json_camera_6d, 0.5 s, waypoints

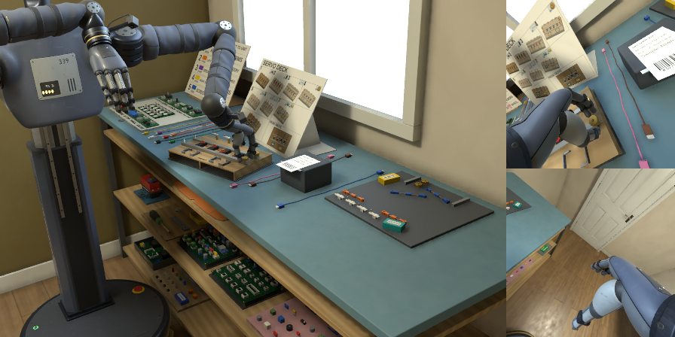R -321 -165 1370, 5 92 40, 53 31 -79, 96, tips 15 -12 123, 21 106 124, 4 106 125, -13 107 122, -28 104 102. L -26 -39 1809, 5 92 39, -68 32 -66, 26, tips 15 -26 124, 24 -68 126, 6 -67 126, -10 -43 60, -22 -40 54. Base. Camera 1544, -5 -92 -40
{"right": {"position": [-0.321, -0.165, 1.370], "rotation": [0.848, -0.247, 0.468, 0.527, 0.314, -0.790], "gripper": 0.096, "thumb": [0.015, -0.012, 0.123], "index": [0.021, 0.106, 0.124], "middle": [0.004, 0.106, 0.125], "ring": [-0.013, 0.107, 0.122], "little": [-0.028, 0.104, 0.102]}, "left": {"position": [-0.026, -0.039, 1.809], "rotation": [0.728, 0.229, -0.647, -0.684, 0.317, -0.657], "gripper": 0.026, "thumb": [0.015, -0.026, 0.124], "index": [0.024, -0.068, 0.126], "middle": [0.006, -0.067, 0.126], "ring": [-0.010, -0.043, 0.060], "little": [-0.022, -0.040, 0.054]}, "base": [0.000, 0.000, 0.000]}

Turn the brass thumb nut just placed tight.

{"right": {"position": [-0.322, -0.165, 1.370], "rotation": [0.848, -0.247, 0.469, 0.528, 0.315, -0.789], "gripper": 0.096, "thumb": [0.015, -0.012, 0.123], "index": [0.021, 0.106, 0.124], "middle": [0.004, 0.106, 0.125], "ring": [-0.013, 0.107, 0.122], "little": [-0.028, 0.104, 0.102]}, "left": {"position": [-0.026, -0.039, 1.809], "rotation": [0.963, -0.153, 0.221, 0.263, 0.371, -0.891], "gripper": 0.027, "thumb": [0.015, -0.027, 0.124], "index": [0.023, -0.068, 0.125], "middle": [0.006, -0.067, 0.126], "ring": [-0.010, -0.041, 0.065], "little": [-0.021, -0.039, 0.060]}, "base": [0.000, 0.000, 0.000]}
